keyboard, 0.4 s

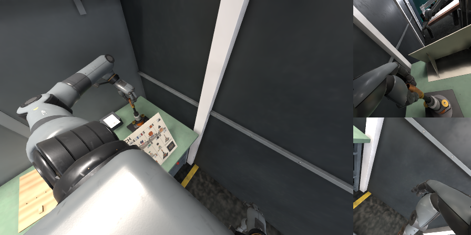R 305 710 -22, -1 100 1, 64 0 76, 96, tips 17 -13 122, 29 106 123, 6 107 125, -18 107 121. L -290 515 540, 3 100 -2, -97 3 25, 15, tips 17 -32 123, 25 -63 124, 6 -63 124, -14 -43 56. Base. Head 40 52. Camera 1593, 0 78 62, 100 0 0

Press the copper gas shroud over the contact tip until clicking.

L> f6 x14
